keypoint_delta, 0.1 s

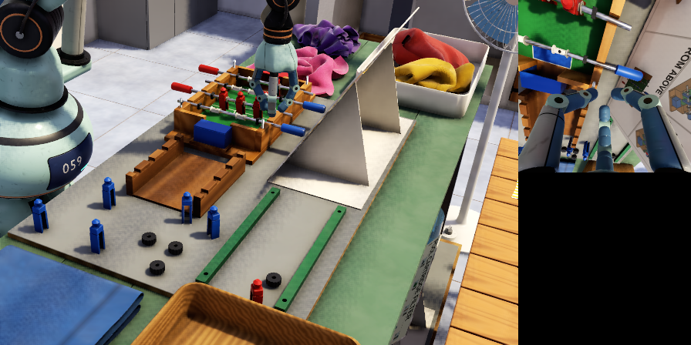R 68 594 1259, 1 100 -4, 81 -4 -58, 24, tips 0 -20 147, 17 10 147, -17 10 147. Base. Camera 726, 3 52 85, 100 -6 0

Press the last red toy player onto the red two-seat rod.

R497500438503500510494500488t500500500i500500500m500500500 B500500500
